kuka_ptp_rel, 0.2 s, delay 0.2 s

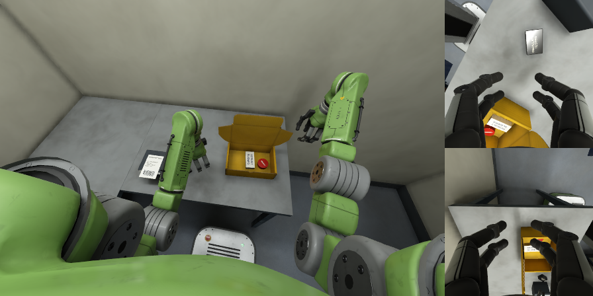R joints 11 16 72 18 134 140 -67, 587 -266 177, -1 14 -99, -100 -8 0, 40, tips 19 -28 147, 18 28 147, -18 28 147, -18 -28 147. L joints -4 -38 78 76 115 155 -23, 408 172 114, 1 -2 -100, 77 64 0, 53, tips 18 34 146, 18 -35 146, -18 -34 146, -18 34 147. Torso joints 765. Base. Head 10 58. Camera 101 12 747, 52 9 -85, 17 -98 0

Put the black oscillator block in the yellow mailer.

R: PTP_REL {A1 0.01, A2 0.17, A3 -0.21, A4 -0.03, A5 0.06, A6 -0.08, A7 0.04}
R: GRIP(40.2)
L: PTP_REL {A1 -6.00, A2 2.75, A3 -1.46, A4 -1.06, A5 0.44, A6 0.87, A7 2.19}
L: GRIP(52.7)
